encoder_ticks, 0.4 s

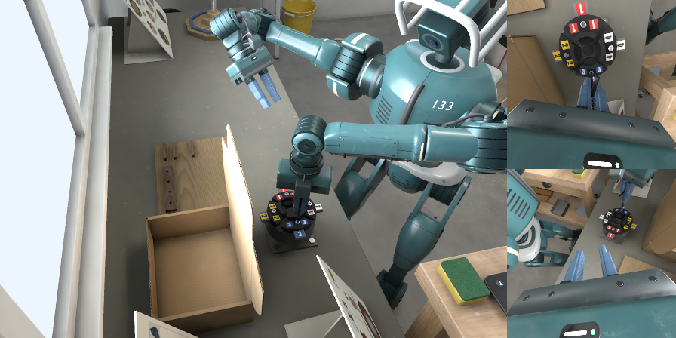R joints 121 85 -93 111 -38 89 -53, 337 -275 277, 0 71 -70, 100 0 0, 28. L joints 118 -3 -112 70 -56 80 98, 471 -63 161, 1 1 -100, -55 84 1, 5. Torso joints 317. Base. Camera 985 250 878, -52 -47 -71, -68 74 2
3423,3016,987,3311,1613,3060,1445,28,3391,2016,772,2847,1412,2962,3159,5,317,0,0,2048

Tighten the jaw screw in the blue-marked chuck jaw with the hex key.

3423,3015,987,3310,1614,3061,1446,28,3347,2036,839,2855,1343,2997,2611,0,316,0,0,2048
